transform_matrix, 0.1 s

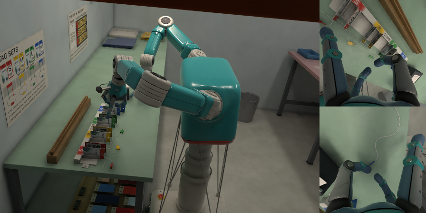R 325 -258 41, -2 -1 -100, -57 82 0, 13, tips 0 -13 111, 95 0 110, 0 13 111, -96 0 109. L 435 179 186, 21 -17 -96, 98 -2 21, 13, tips 0 13 111, 95 0 109, 0 -14 111, -96 0 109. Base. Camera 227 1302 788, 0 -89 -46, -100 -5 8
right matrix: -0.825 -0.565 -0.017 0.325 -0.565 0.825 -0.007 -0.258 0.018 0.004 -1.000 0.041; gripper: 0.013; thumb: 0.000 -0.013 0.111; index: 0.095 0.000 0.110; middle: 0.000 0.013 0.111; ring: -0.096 0.000 0.109
left matrix: 0.054 0.977 0.209 0.435 0.985 -0.017 -0.173 0.179 -0.165 0.215 -0.963 0.186; gripper: 0.013; thumb: 0.000 0.013 0.111; index: 0.095 0.000 0.109; middle: 0.000 -0.014 0.111; ring: -0.096 0.000 0.109
base: 0.000 0.000 0.000

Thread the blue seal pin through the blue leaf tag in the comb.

right matrix: -0.841 -0.541 -0.013 0.323 -0.541 0.841 -0.009 -0.260 0.016 0.000 -1.000 0.012; index: 0.097 0.000 0.108
left matrix: 0.054 0.976 0.209 0.435 0.985 -0.017 -0.173 0.178 -0.166 0.215 -0.962 0.186; gripper: 0.014; thumb: 0.000 0.014 0.111; index: 0.097 0.000 0.108; ring: -0.097 0.000 0.108
